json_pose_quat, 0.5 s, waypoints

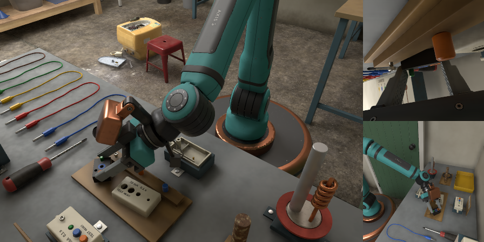R 713 -224 35, 41 -73 -55, 87 49 0, 51. Camera 1032 87 497, -71 -29 -64, -36 93 -1
{"arm": {"position": [0.713, -0.224, 0.035], "rotation": [0.408, 0.443, 0.761, -0.240], "gripper": 0.051}}

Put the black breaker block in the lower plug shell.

{"arm": {"position": [0.709, -0.218, 0.057], "rotation": [0.416, 0.432, 0.765, -0.237], "gripper": 0.045}}
